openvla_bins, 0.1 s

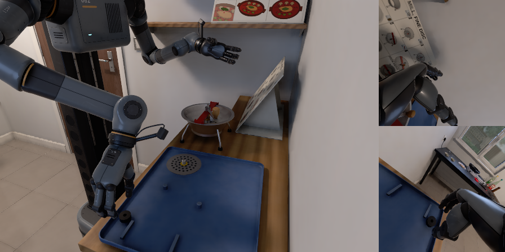R -166 183 534, 0 89 46, -38 43 -82, 49, tips 17 14 124, 27 80 125, 6 80 125, -13 40 67. L 128 -299 834, 8 29 -95, -91 -36 -19, 96, tips 17 13 122, 29 -106 123, 6 -107 125, -18 -107 121. Base. Camera 467, -1 -89 -45

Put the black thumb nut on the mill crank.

130 136 131 128 128 128 109 128 132 127 128 127 128 128 127 128 128 128 128 128 128 128 128 128 128 255 128 128 128 128 128 128 128 128 128 128 128 128 128 128 128
